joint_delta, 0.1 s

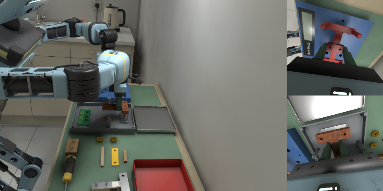R joints 125 10 -96 82 -85 85 71, 532 1 881, 0 1 -100, 0 -100 -1, 25. L joints 125 56 -89 112 -86 93 -35, 482 271 916, 1 0 -100, 100 -1 1, 50. Torso joints 357. Base. Camera 465 -927 1393, 16 89 -43, 99 -14 9

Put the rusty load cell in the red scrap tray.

R518505513502514518498475 L500500500501500500501490 B500500500
